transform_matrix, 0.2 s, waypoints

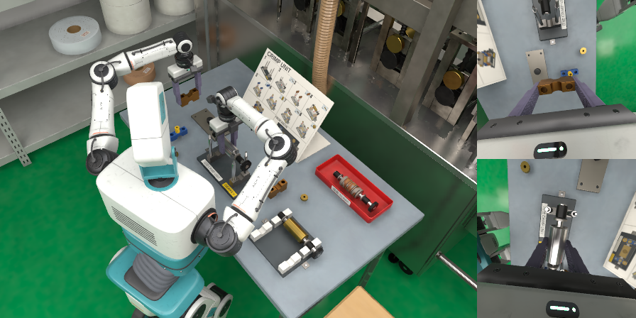R 453 38 150, 0 1 -100, 95 -31 0, 44. L 534 290 219, 0 0 -100, -95 31 0, 84. Base. Camera -440 -624 1422, 53 36 -77, 57 -82 0
right matrix: 0.311 0.950 -0.002 0.453 0.950 -0.311 0.008 0.038 0.007 -0.004 -1.000 0.150; gripper: 0.044
left matrix: -0.312 -0.950 0.001 0.534 -0.950 0.312 -0.002 0.290 0.002 -0.001 -1.000 0.219; gripper: 0.084
base: 0.000 0.000 0.000

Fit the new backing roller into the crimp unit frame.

right matrix: 0.312 0.950 -0.001 0.451 0.950 -0.312 0.003 0.037 0.003 -0.002 -1.000 0.125; gripper: 0.033
left matrix: -0.312 -0.950 0.003 0.533 -0.950 0.312 -0.002 0.289 0.001 -0.003 -1.000 0.221; gripper: 0.074
